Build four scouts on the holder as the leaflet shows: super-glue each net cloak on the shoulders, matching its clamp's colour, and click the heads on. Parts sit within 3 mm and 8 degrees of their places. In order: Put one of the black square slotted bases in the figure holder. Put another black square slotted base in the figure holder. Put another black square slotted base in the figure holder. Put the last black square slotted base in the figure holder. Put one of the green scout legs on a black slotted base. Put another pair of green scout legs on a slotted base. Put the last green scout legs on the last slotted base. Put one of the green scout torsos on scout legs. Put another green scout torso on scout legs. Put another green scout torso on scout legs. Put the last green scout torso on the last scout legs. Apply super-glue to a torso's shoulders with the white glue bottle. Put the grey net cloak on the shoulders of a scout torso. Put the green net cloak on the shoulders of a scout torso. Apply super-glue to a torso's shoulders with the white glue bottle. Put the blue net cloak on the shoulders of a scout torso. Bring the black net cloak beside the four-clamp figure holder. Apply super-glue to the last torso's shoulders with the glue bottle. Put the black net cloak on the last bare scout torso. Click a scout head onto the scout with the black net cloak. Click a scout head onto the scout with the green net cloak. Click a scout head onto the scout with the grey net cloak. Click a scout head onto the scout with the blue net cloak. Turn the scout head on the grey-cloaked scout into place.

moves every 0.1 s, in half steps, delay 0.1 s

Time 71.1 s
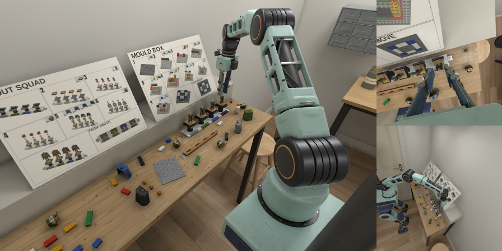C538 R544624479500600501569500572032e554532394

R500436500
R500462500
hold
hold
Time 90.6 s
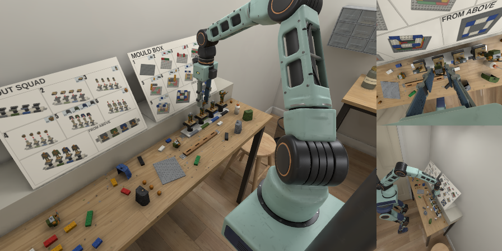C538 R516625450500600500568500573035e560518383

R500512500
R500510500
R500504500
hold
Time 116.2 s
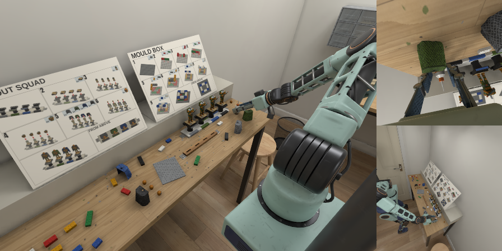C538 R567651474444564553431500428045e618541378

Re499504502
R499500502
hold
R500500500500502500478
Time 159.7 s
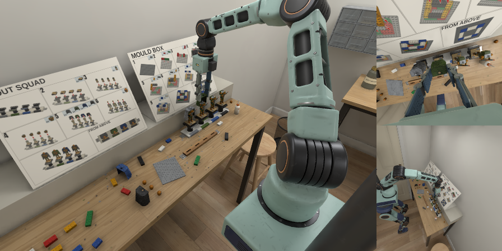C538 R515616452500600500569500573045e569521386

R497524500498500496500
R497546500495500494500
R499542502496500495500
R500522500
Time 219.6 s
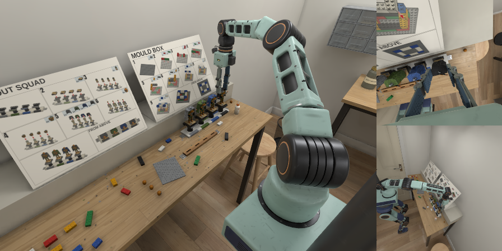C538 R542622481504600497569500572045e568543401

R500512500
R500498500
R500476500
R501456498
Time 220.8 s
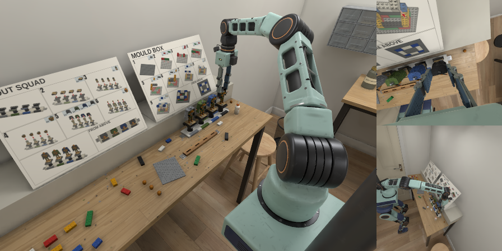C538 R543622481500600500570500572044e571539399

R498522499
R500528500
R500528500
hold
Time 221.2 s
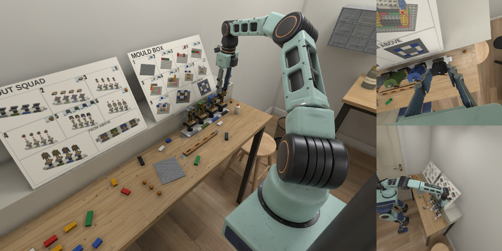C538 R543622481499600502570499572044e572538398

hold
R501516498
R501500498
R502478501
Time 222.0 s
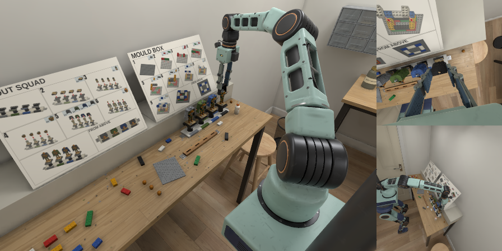C538 R543616480499600502570500572044e572536397

R500500500
R500500500
R500508500505500503500
R502518501507500507500
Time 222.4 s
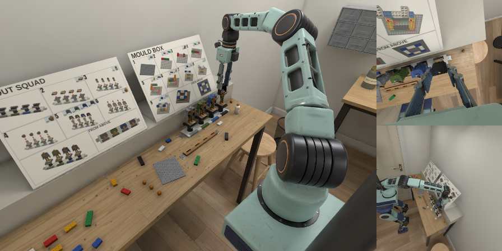C538 R543617481499600502570500572044e572536397

R504526498508500510500e537492489
R503532500508500510500
R502526501505500506500
R500518500
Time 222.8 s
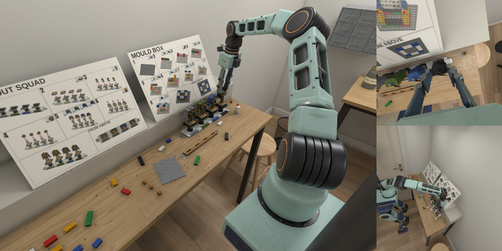C538 R543622481492599508570500572044e578534395

R500522500
R503528500
R501530498
hold
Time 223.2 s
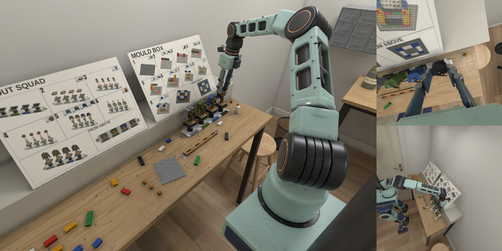C538 R543622481491599509570500572044e579534395

hold
hold
R503516500
R503500500
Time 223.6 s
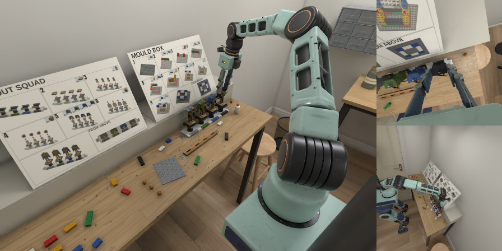C538 R543623481491599509570499572045e579534395

R501478498
R501458498
R501464498
hold
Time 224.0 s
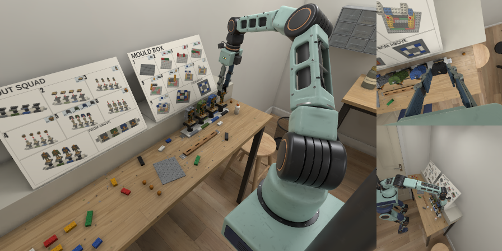C538 R543618481492599508570500572045e578532394

R499502502
hold
hold
R501506498505500503500
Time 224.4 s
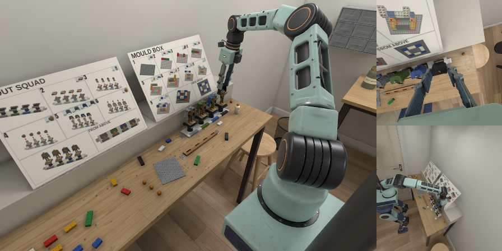C538 R543616481492599508570500572045e578532394

R502512494507500507500
R505514493510500510500
R502516494508500510500
R501516496
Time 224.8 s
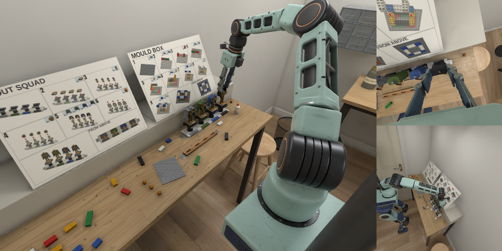C538 R544619480488598513570499572045e582529391

R501514498502500501500
R499512502
R500506503
R499504504
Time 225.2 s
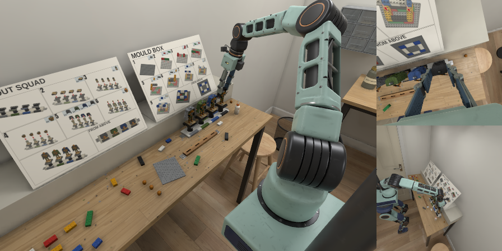C538 R544622479485598515569500572045e584529390

R498504503
R497506500
R497506500
R500506500
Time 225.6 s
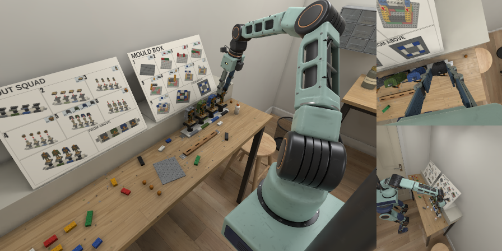C538 R543623480485598515569500572045e583530391

R501510498
R501514498
R500514500
hold
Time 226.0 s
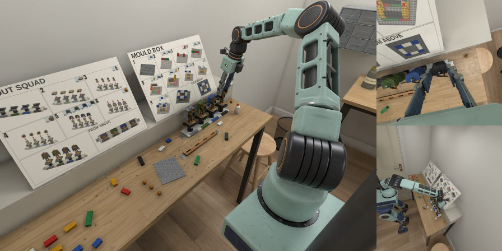C538 R543625480485598515569500572045e584530391

R500506500
hold
hold
hold
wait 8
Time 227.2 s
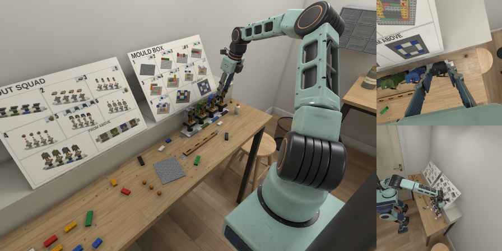C538 R543625480485598515569500572045e584531391

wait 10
R500504500
R501498498e507504500
R500492500
R500492500
hold
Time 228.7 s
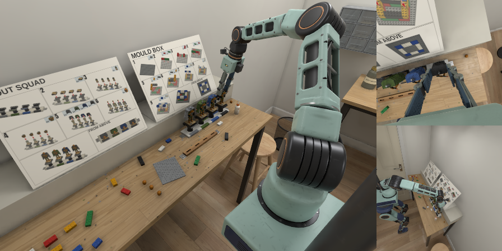C538 R543625480485598514570500572045e584531391

hold
hold
R500492500
R500484500
R500468500
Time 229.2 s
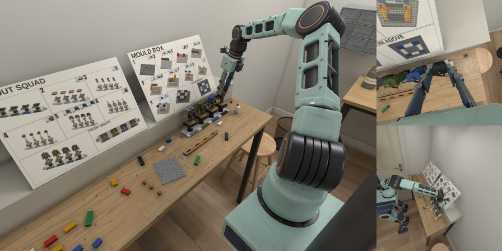C538 R543623480485598515569500572045e584531391

R500458500
R500470500
hold
hold
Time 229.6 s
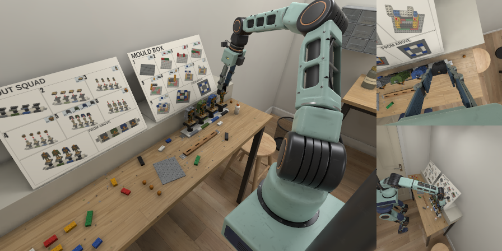C538 R543616480485598515569500572045e584528389

hold
hold
R501520498
R502536497
R501530498
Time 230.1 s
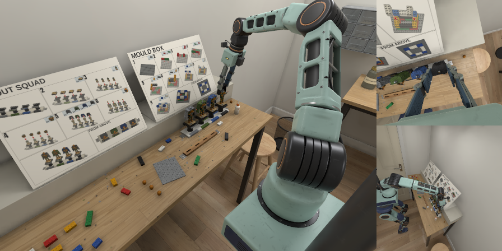C538 R543618480485598515569500572045e584529390

R500512500
R499504502
R498504503
R498504503
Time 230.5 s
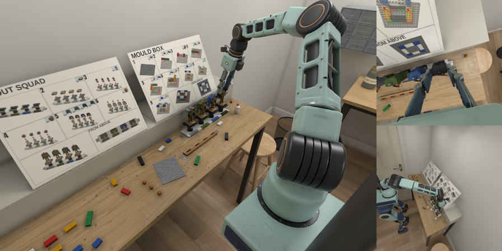C538 R544622479485598515569500572045e584530390

R497504500
R498508499
R501512498
R501514498
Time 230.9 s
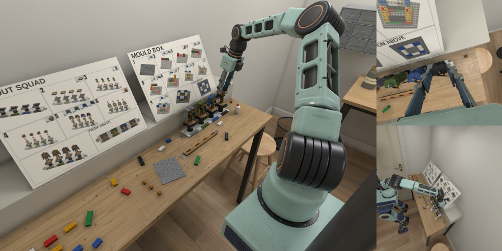C538 R543623480485598515569500572045e584531391

R500512500
R500508500
hold
hold
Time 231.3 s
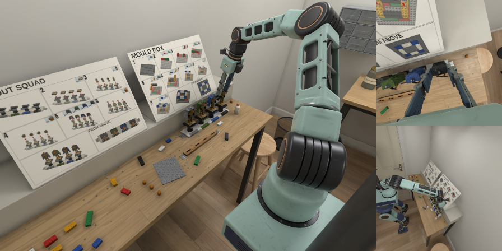C538 R543625480485598515569499572045e584531391

hold
hold
hold
hold
hold
hold
R500506500
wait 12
R500504500
R500498500
R500492500
R500490500
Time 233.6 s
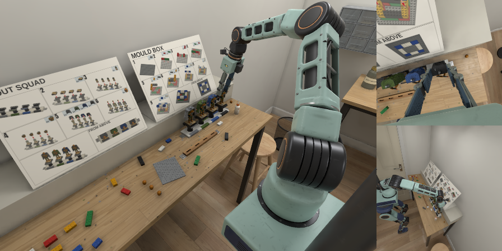C538 R543625480485598514569500572045e584531391

hold
hold
hold
R500490500
R500476500
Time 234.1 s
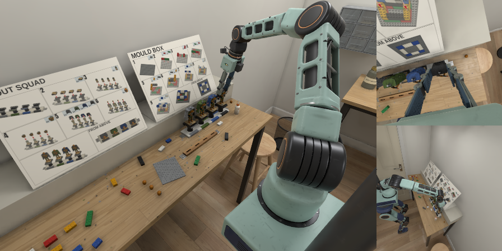C538 R543624480485598515569500572045e584530391

R500460500
R500450500
R500428500
R498410499e495480487
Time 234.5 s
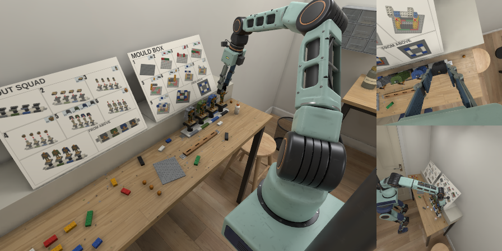C538 R543614480485598515570500572045e583528389

R500394497e493480485
R502388497
R503390495
R503410492
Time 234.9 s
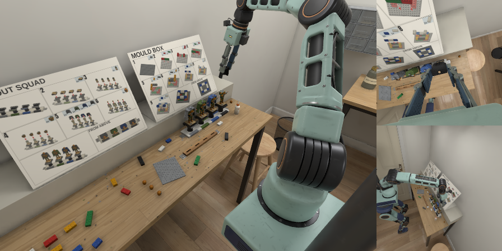C538 R544591479485598515570499572045e581523386

R508450486
R512490479
R520536468
R525572457
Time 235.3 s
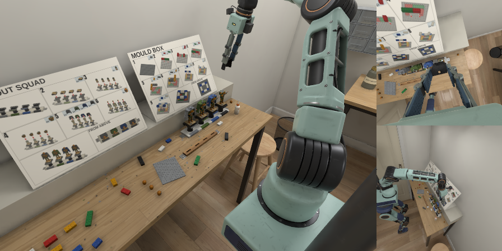C538 R546583476486598515570499572045e580519382

R530590450e543480462
R531598446
R533600445
R533600445
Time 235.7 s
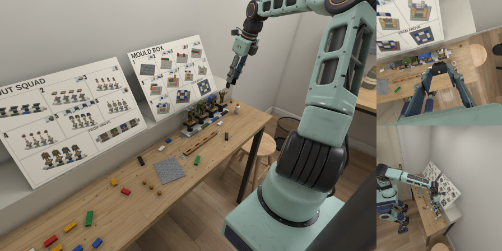C538 R552603464485598515570500572045e588514374

R533598445
R533602442
R533598445e529508493
R530594450
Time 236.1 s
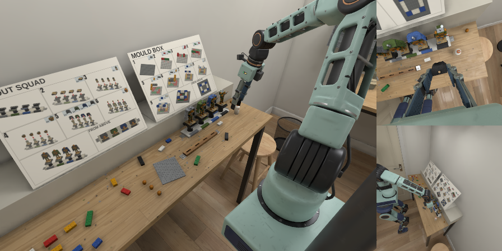C538 R559625452485598515569500572045e594513369

R522578464
R510552482
R503528492
hold
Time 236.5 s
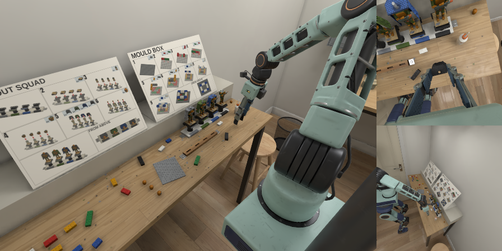C538 R563640445485598514569500572045e598516371

hold
hold
R500514500
R500526500
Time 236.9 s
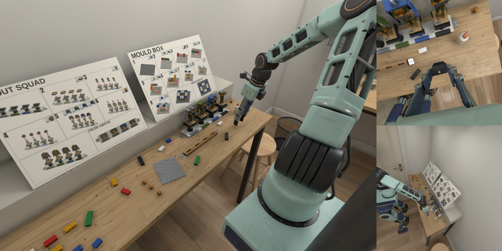C538 R563640445485598514569500572045e598516371

R500526500
R499520502
R500516500
R500512500
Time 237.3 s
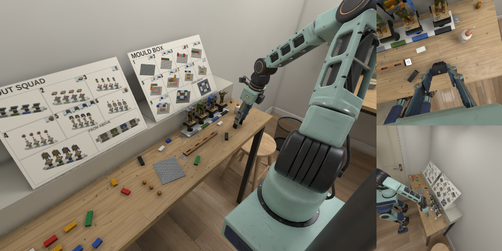C538 R563645445485598514569500572045e598519374

R500508500
hold
R500506500
hold
R500506500500500500510
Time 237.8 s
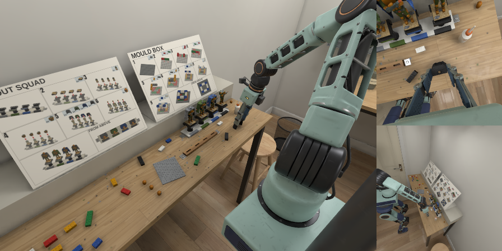C538 R563646445485598515569500572045e598519374

hold
hold
hold
hold
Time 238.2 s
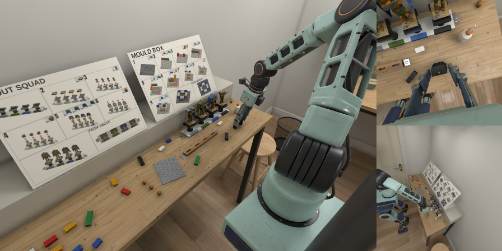C538 R563647445485598515569500572055e598519375

hold
R500494500
R500486500
R500476500
R502470501499502502489
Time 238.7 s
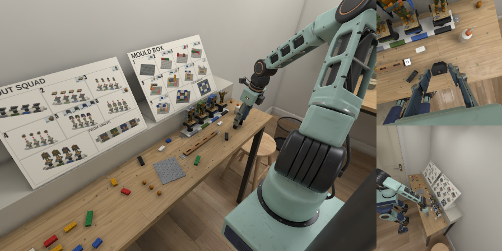C538 R563645445485598515569500572055e598519374

R506474509499520509500
R507484517496542519500
R510492521495556528500
R510498521493562531500e538516490
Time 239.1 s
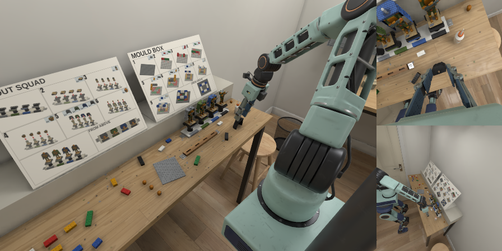C538 R563640446482597516576503565044e599517371

R511500520492564533500
R511500522490562535500
R511502522488560535500
R510504521485558536500
